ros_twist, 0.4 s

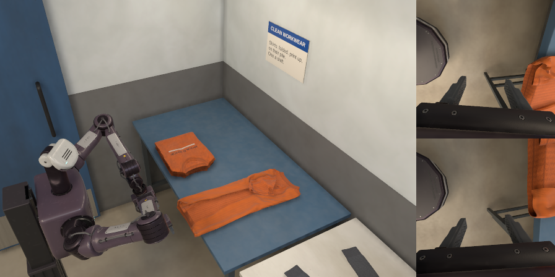R 422 -91 858, 25 8 -96, 97 1 25, 70. L 416 108 857, 25 -8 -96, 97 -3 26, 70. Base. Camera 140 -1205 2237, 34 74 -58, 90 -43 -1

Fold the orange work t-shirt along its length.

right_twist: {linear: {x: 0.031, y: -0.009, z: -0.025}, angular: {x: 0.18, y: -0.60, z: 0.10}}
right_gripper: {position: 0.073}
left_twist: {linear: {x: 0.037, y: -0.009, z: -0.024}, angular: {x: -0.19, y: -0.59, z: -0.06}}
left_gripper: {position: 0.074}
cmd_vel: {linear: {x: 0.000, y: 0.000}, angular: {z: 0.000}}
